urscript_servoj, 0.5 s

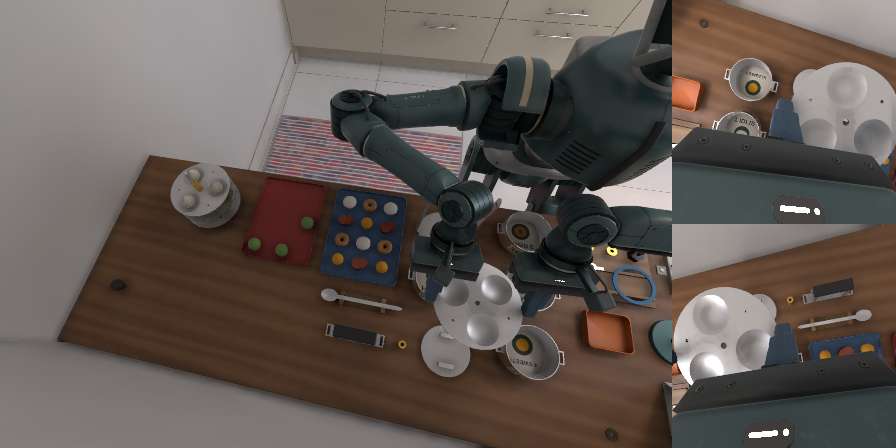R joints 99 75 -81 125 -101 83 48, 450 -309 229, 51 1 -86, 3 -100 1, 0. L joints 114 -10 -96 84 -95 88 97, 442 -130 227, 50 6 -87, 6 -100 -3, 0. Torso joints 342. Base. Camera 574 -433 833, -35 -13 -93, -21 98 -6
servoj([1.7275, 1.3163, -1.4119, 2.1767, -1.7626, 1.4510, 0.8312]) # right
rq_move(255) # right
servoj([1.9852, -0.1720, -1.6775, 1.4727, -1.6629, 1.5347, 1.6939]) # left
rq_move(255) # left
set_torso([0.342])
set_base([0.000, 0.000, 0.0000])

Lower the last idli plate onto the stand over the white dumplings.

servoj([1.7264, 1.3126, -1.4094, 2.1806, -1.7465, 1.4367, 0.8311]) # right
servoj([1.9842, -0.1754, -1.6697, 1.4736, -1.6698, 1.5159, 1.6977]) # left
rq_move(254) # left
set_base([-0.002, -0.008, -0.0118])
